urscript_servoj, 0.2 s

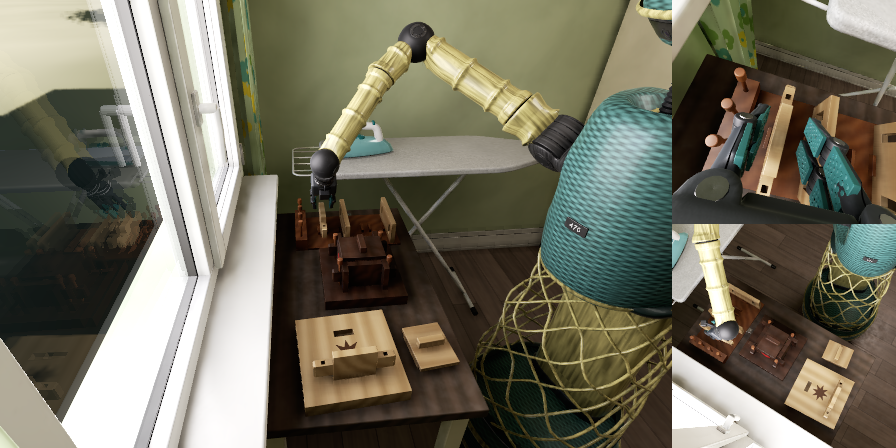R joints 136 50 15 105 89 75 143, 658 -589 882, -13 -52 -84, -97 25 0, 45. Torso joints 604. Camera 1026 526 1557, -29 -78 -55, -94 35 1
servoj([2.3663, 0.8709, 0.2630, 1.8269, 1.5556, 1.3108, 2.5029])
rq_move(153)
set_torso([0.604])

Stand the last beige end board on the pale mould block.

servoj([2.3589, 0.8678, 0.2625, 1.8263, 1.5494, 1.3068, 2.5116])
